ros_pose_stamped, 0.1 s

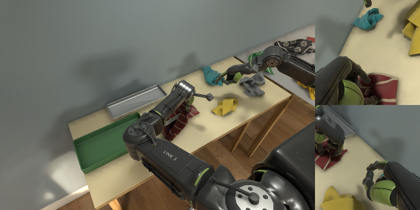R 466 -228 909, -4 14 -99, 97 26 -1, 0, tips 33 78 95, 29 110 121, 5 40 64, -10 38 59, -22 37 55. L 533 -49 814, 0 0 -100, -67 74 0, 17, tips 15 -24 125, 15 -69 126, 7 -44 74, -10 -41 66, -22 -39 60. Base. Camera 53 390 1515, 59 -32 -74, -50 -87 -2
right_pose: {position: {x: 0.4659, y: -0.2283, z: 0.9094}, orientation: {x: -0.607, y: -0.791, z: -0.041, w: 0.059}}
right_gripper: {position: 0.0000}
right_thumb: {thumb_x: 0.0327, thumb_y: 0.0777, thumb_z: 0.0947}
right_index: {index_x: 0.0287, index_y: 0.1100, index_z: 0.1212}
right_middle: {middle_x: 0.0054, middle_y: 0.0400, middle_z: 0.0641}
right_ring: {ring_x: -0.0100, ring_y: 0.0375, ring_z: 0.0585}
right_little: {little_x: -0.0222, little_y: 0.0370, little_z: 0.0546}
left_pose: {position: {x: 0.5327, y: -0.0490, z: 0.8139}, orientation: {x: -0.359, y: 0.934, z: 0.002, w: 0.000}}
left_gripper: {position: 0.0171}
left_thumb: {thumb_x: 0.0146, thumb_y: -0.0243, thumb_z: 0.1246}
left_index: {index_x: 0.0154, index_y: -0.0689, index_z: 0.1257}
left_middle: {middle_x: 0.0066, middle_y: -0.0439, middle_z: 0.0737}
left_ring: {ring_x: -0.0101, ring_y: -0.0406, ring_z: 0.0657}
left_little: {little_x: -0.0216, little_y: -0.0391, little_z: 0.0595}
base: {forward: 0.0000, left: 0.0000, turn_left: 0.000}

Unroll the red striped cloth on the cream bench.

right_pose: {position: {x: 0.4659, y: -0.2282, z: 0.9095}, orientation: {x: -0.607, y: -0.791, z: -0.041, w: 0.058}}
right_thumb: {thumb_x: 0.0327, thumb_y: 0.0776, thumb_z: 0.0947}
right_index: {index_x: 0.0288, index_y: 0.1103, index_z: 0.1212}
right_middle: {middle_x: 0.0053, middle_y: 0.0400, middle_z: 0.0640}
right_ring: {ring_x: -0.0102, ring_y: 0.0375, ring_z: 0.0591}
right_little: {little_x: -0.0221, little_y: 0.0374, little_z: 0.0546}
left_pose: {position: {x: 0.5325, y: -0.0488, z: 0.8122}, orientation: {x: -0.359, y: 0.933, z: 0.002, w: 0.001}}
left_gripper: {position: 0.0174}
left_thumb: {thumb_x: 0.0148, thumb_y: -0.0243, thumb_z: 0.1247}
left_index: {index_x: 0.0153, index_y: -0.0689, index_z: 0.1257}
left_middle: {middle_x: 0.0066, middle_y: -0.0439, middle_z: 0.0738}
left_ring: {ring_x: -0.0101, ring_y: -0.0407, ring_z: 0.0659}
left_little: {little_x: -0.0209, little_y: -0.0391, little_z: 0.0588}
base: {forward: 0.0000, left: 0.0001, turn_left: 0.000}
